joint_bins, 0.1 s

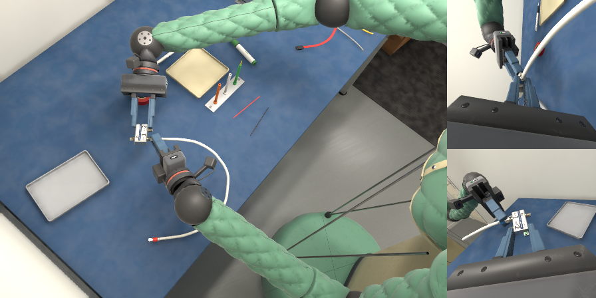R joints 59 9 -77 59 132 -73 90, 785 214 143, -52 79 -33, 85 52 -8, 29. L joints -4 5 7 116 50 -50 44, 724 236 150, 84 -47 -27, -21 19 -96, 10. Torso joints 845. Camera 457 593 1112, 11 -41 -90, -83 -54 14

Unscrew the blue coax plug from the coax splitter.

125 126 131 124 134 125 123 0 127 127 129 125 142 135 121 0 128
